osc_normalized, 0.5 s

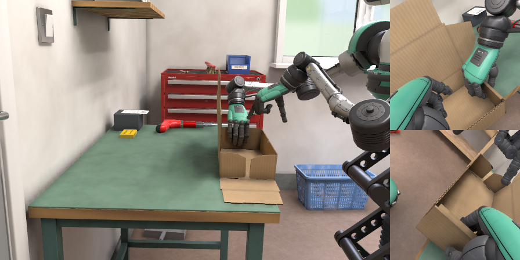R 520 -134 809, 1 0 -100, -13 99 0, 3, tips 18 40 122, 21 59 124, 5 58 124, -12 57 120, -28 59 110. L 449 -37 920, -1 -24 -97, -99 16 -3, 72, tips 15 12 123, 15 -105 124, 7 -44 74, -10 -41 66, -21 -39 60. Base. Camera 624 1189 1152, 5 -97 -22, -100 -6 2

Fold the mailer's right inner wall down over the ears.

[0.000, 0.000, 0.000, 0.000, 0.000, 0.000, 1.00, 0.000, 0.000, 0.000, 0.000, 0.000, 0.000, 0.000, 0.000, 0.000, 0.000, 0.000, 0.000, 0.000, 0.000, 0.000, -0.160, -0.521, 0.037, 0.342, -0.026, -0.033, -0.49, 0.000, 0.000, 0.000, 0.000, 0.000, 0.000, 0.000, 0.000, 0.000, 0.000, 0.000, 0.000, 0.000, 0.000, 0.000, 0.000, 0.000, 0.000]
